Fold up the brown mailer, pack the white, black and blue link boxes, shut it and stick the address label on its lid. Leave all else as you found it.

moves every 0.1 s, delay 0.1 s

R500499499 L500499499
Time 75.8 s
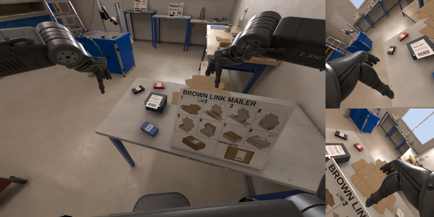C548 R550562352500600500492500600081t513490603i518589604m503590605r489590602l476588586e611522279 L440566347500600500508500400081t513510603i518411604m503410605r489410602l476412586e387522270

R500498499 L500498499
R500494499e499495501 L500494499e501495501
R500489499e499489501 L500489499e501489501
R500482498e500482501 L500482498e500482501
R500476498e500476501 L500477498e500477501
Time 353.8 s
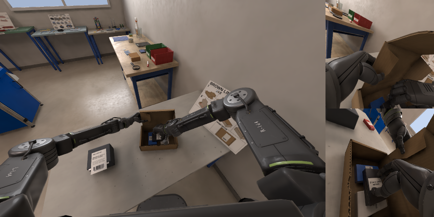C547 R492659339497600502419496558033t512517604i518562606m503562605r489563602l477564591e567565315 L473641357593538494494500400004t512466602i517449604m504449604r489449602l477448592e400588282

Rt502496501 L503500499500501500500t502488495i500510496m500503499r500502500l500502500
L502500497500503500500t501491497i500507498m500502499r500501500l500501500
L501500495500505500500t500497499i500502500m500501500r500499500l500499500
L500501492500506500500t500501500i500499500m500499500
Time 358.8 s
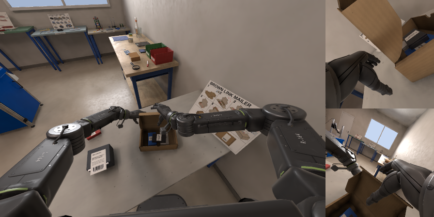C548 R490611341455586525465457583081t512492604i518588605m503587605r489588602l477585587e592570303 L463657366535592516410538477075t512504604i517417606m503417605r490417602l477419589e417586294

R494541516476500492500e474484518
R497535509481500494500
R499520504i500501500
hold
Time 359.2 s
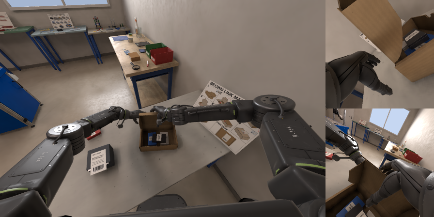C548 R488623346461592504463481591081t512490603i518589604m503589605r489590602l477588586e585565308 L463657366535592516410538477075t512504604i517417606m503417605r490417602l477419589e417586294

R501500498500500499500
R501499498
hold
hold
L501499498
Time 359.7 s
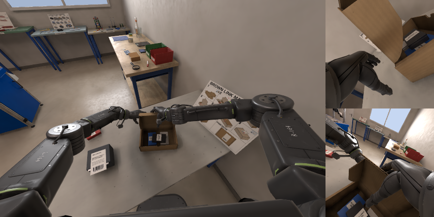C548 R488624346462592503462482591081t512489603i518590604m503589605r489590602l477588586e584565308 L463657366535592516410538477075t512504604i517417606m503417605r490417602l477419589e417586294

R500499498 L500498497
hold
L500498497
hold
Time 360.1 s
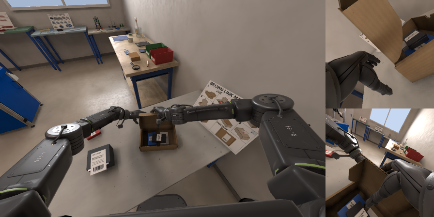C548 R488624346462592503462482591081t512489603i518589604m503589605r489590602l477588586e584565308 L463656366535592516410538477075t512504604i517417606m503417605r490417602l477419589e417586294

hold
hold
R502502486502500501500
R502504473504500502500
R503508464505500502500
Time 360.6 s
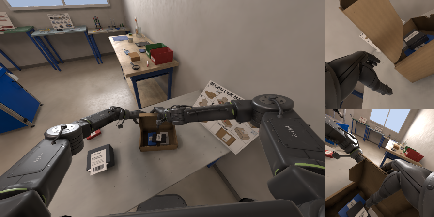C548 R488624344462592503462481591081t512489603i518589604m503589605r489590602l477588586e585565308 L463656366535592516410538477075t512504604i517417606m503417605r490417602l477419589e416586293

R503511463505501502500e509523489
R503514464505500502500i500498501e507523489
R502516465505500502500e506524488 L502500498t501503500i500497500m500497500r500497500l500495498
R502518467505500502500i499496501e505526487 L512504496501503502500
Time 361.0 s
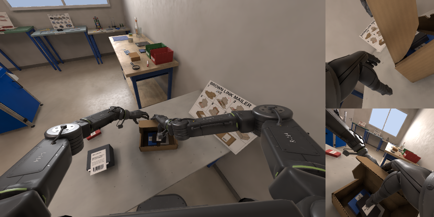C548 R489627333460591509464475590081t512489603i518591604m503589605r489590602l477588586e588573304 L463656366535592516410538477075t512505604i517416606m503417605r490416602l477419589e416586294

R502520470504500502500e503525487 L524509493501506504500
R502521473504500502500e502525487 L534513490502509506500t500504499i500496499m500495500r500496500l499495497
R502522476504500502500i500497501e502523488 L537513489502509507500t500503499m500496500r500496500l499496498
R502520480504500502500 L532511486501507505500
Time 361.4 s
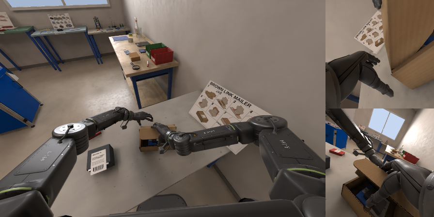C548 R489634324458589514464469588081t512489603i517590604m503590605r489590602l477588586e589581300 L471660364532594515407534483081t513509604i517413605m503412606r490412602l477415587e420587295

R502517484i500496501m501499500 L525507483
R501511490 L515504486
Ri500497501 L507501491
hold
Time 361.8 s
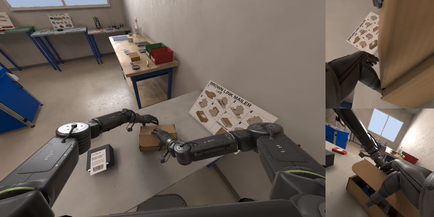C548 R490639319456588517465466587081t512489603i518588604m504590605r489590602l477588586e590587297 L478662360529595514406531488081t513510603i518411604m503411605r490410602l476412586e422587296

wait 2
Rm500499500
Ri500497501
Ri500496501
Ri500495501m499499500
Ri500495501
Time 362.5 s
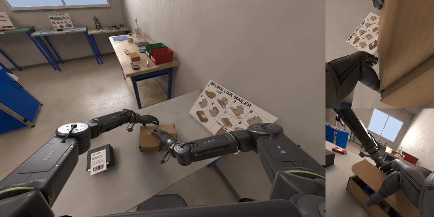C548 R490639319456588517465466587081t512489603i518587605m504590605r489590602l477588586e590588296 L479662360529595514406531488081t512511603i518411604m503411605r490410602l476412586e422587295

Ri500495501 Lt502500500
Ri500495501
Ri500494501m500501500
Ri499494502 Lt501499500
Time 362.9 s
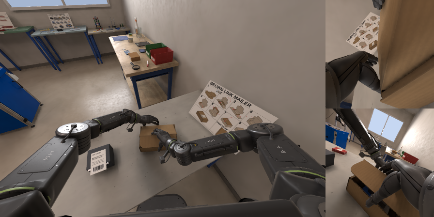C548 R490639319456588517465466587081t512489603i518585605m503589605r489590602l477588586e590587296 L479662359529595514406531488081t513511603i518411604m503411605r490410602l476412586e422587295

Ri499493502
Ri499493502 L500499497
Rt500501500m500498500r500499500l500499501 L500499496501499500500
R494503499502499500500t500502501i500501500r500498500 Lt499500500
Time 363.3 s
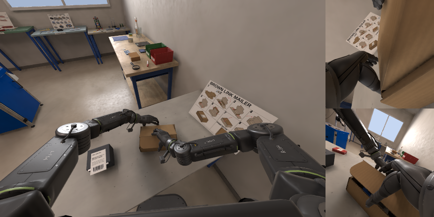C548 R490639319456588517465466587081t512489603i517582606m503590605r489590602l477588586e590587296 L479662359529595514406531488081t514509603i518411604m503411605r490410602l476412586e422587295

R487507501504499501500t500501500r500499500
R486510504506499502500t500503501i500503499m500497500r500496500l500498501
R490511507507500503500t500504501i501503499m500498500r501500500l499500500 L500499498t501499499
R497510510508500504500t500506502i501501500r500495500l500497502 Lt501498500
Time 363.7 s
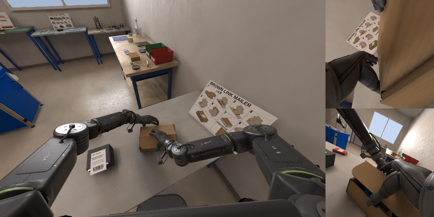C548 R486641320455587520464462585081t512490603i517585605m503587605r489587602l477586587e587590297 L479662359529595515406531488081t512509603i518411604m503411605r490410602l476412586e420587295

R500509510508500504500t501523503i500490502m500495501r500495500l500496502 Lt502497500
R500509510507500503500t502540501i499478503m500489501r500492500 Lt502497501
R500509511505500502500t503551496i498471503m500484501r500494501
R500509513t501543494i498471502m500485500r500492501e496500502 L500500499
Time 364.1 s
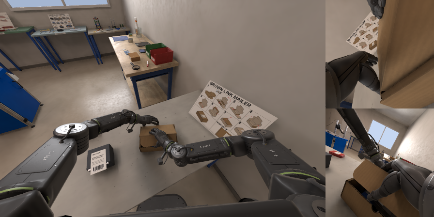C548 R486644324451583528466453581063t514507606i518581606m503583605r490582602l477582589e587594295 L479662359529595514406531488081t512506603i518411604m503411605r490410602l476412586e420587296

R500506515499500500500t500529489i499476496m500482498l500496502
R500504515497501498500t499518490i500478493m500483497r500498500l500491503 Lt503500500
R500505515495501497500t498507495i500486495m500490499r500499499l500486503
R500505511t499501498i499495498m500498500r500500499l500483501 Lt503501500i501500500
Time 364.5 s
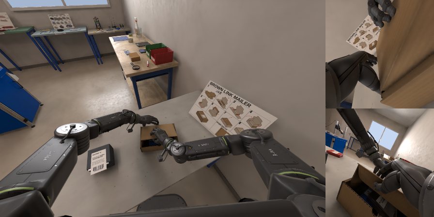C548 R485646328451582528466452581021t514529603i518561606m503564604r490576603l477578590e586594295 L479662359529595514406531488081t512506603i517411604m503411605r490410602l476412586e421588296

R501503507t499498500i499502500m500502501
Rt498497501i499504501m500504501r500499500
Rt498497501i500504501 Lt503500500i502500500
Rt498498500i500503501m500503501
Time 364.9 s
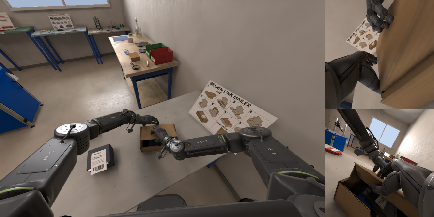C548 R485647330452584525466456583028t514522604i518560605m503564605r490576602l477562591e585593296 L479662359529595514406531488081t513507603i517411604m503411605r490410602l476412586e421587295

Rt498499500
Rt498500500i500502500
Rt499500500m500499500
R500500500m500499500
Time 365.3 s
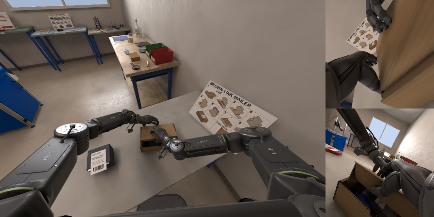C548 R485647330453584525466456583036t513517604i518564605m503566605r490575602l477561591e585593296 L479663359529595514406531488081t514506603i518411604m503411605r490410602l476412586e421587295

hold
Lt501501500
hold
Rt499502500 Lt501500500
Li501500500
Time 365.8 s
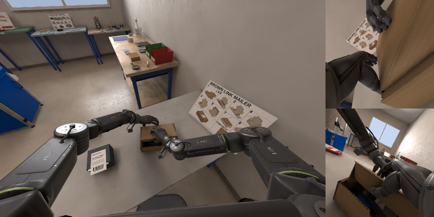C548 R485647330453584525466456583038t514515604i518564605m503566605r490575602l477561591e585593296 L479663359529595514406531488081t514507603i518411604m503411605r490410602l476412586e421587295

Li501501500
Li501502500
Lt501500500i501502500
Li501502501
Li501503501
Li501504501
Li501505501
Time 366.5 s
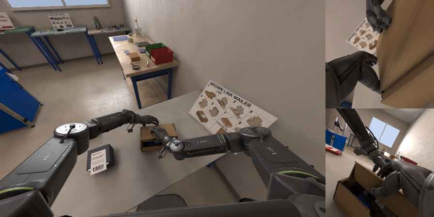C548 R485647330453584525466456583038t514514605i518564605m503566605r490575602l477561591e584593296 L479662359529595514406531487081t513506603i518415605m503411605r490410602l476412586e421587295

Li501504501
Li501504502
Li501504502
Li501504501
Lt501500500
Li501500500
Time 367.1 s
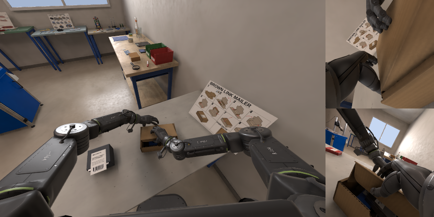C548 R485647330453584525466456583038t514514605i518564605m503566605r490575602l477561591e584593296 L479662359529595514406531487079t513506603i517420607m503411605r490410602l476412586e421587295

Li501498499
Li501498499
Li501498499
Li501497499
hold
Lt500501500i501499500
hold
Li500500501
Lt501500500
Li501501500
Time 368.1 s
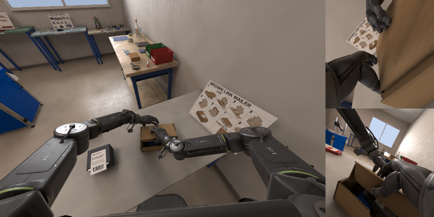C548 R485647330453584525466456583039t514514605i518564605m503566605r490575602l477561591e585593296 L479663359529595514406531487080t513507603i517418606m503411605r490410602l476412586e421587295

Li501501500
Li501499500
Li501498499
hold
Li501500499
